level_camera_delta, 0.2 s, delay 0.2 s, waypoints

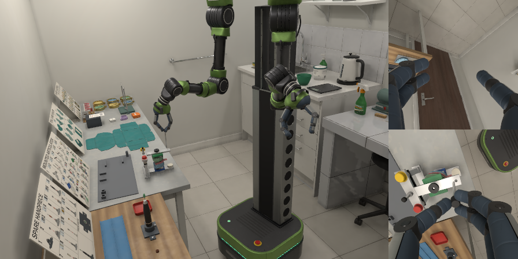R -213 658 1551, -1 100 0, 100 1 4, 3, tips 0 -11 145, 12 10 147, -12 9 147. L 334 477 1015, -7 79 -61, 81 -31 -50, 67, tips 0 42 145, 12 -42 147, -12 -41 147. Base. Camera 1705, -3 40 92, 100 8 0

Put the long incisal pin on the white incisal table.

R505505495499498499497t500505498i500495498m500495498 L499500500500501499501t500500500i500500500m500500500 B500500500
